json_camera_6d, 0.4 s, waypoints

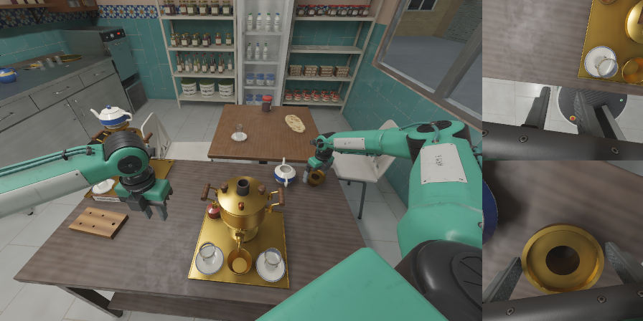R 361 78 940, -1 76 65, 91 -26 31, 110. L -227 145 514, -1 76 65, 99 9 -10, 33. Base. Head -27 40. Camera 1434, 0 -76 -65
{"right": {"position": [0.361, 0.078, 0.940], "rotation": [-0.408, -0.600, 0.688, 0.913, -0.261, 0.313], "gripper": 0.110}, "left": {"position": [-0.227, 0.145, 0.514], "rotation": [0.135, -0.641, 0.756, 0.991, 0.094, -0.097], "gripper": 0.033}, "base": [0.000, 0.000, 0.000], "head": [-0.480, 0.700]}

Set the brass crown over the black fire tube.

{"right": {"position": [0.361, 0.077, 0.939], "rotation": [-0.408, -0.600, 0.688, 0.913, -0.262, 0.313], "gripper": 0.077}, "left": {"position": [-0.227, 0.145, 0.514], "rotation": [0.131, -0.642, 0.756, 0.991, 0.092, -0.093], "gripper": 0.033}, "base": [0.000, 0.000, 0.001], "head": [-0.479, 0.700]}
